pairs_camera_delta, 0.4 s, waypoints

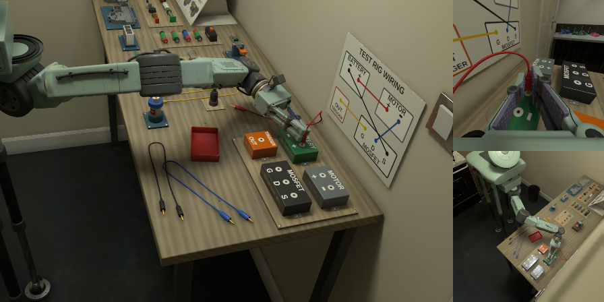R 196 -54 1232, 59 68 -43, -77 34 -54, 10. Base. Camera 811, 9 -76 -64

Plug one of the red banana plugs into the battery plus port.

position x=-2 y=+11 z=+10 rotation rx=+4.2 ry=-1.9 rz=+3.0 grip=-10 | base forward=+0 left=+0 turn_left=+0.0
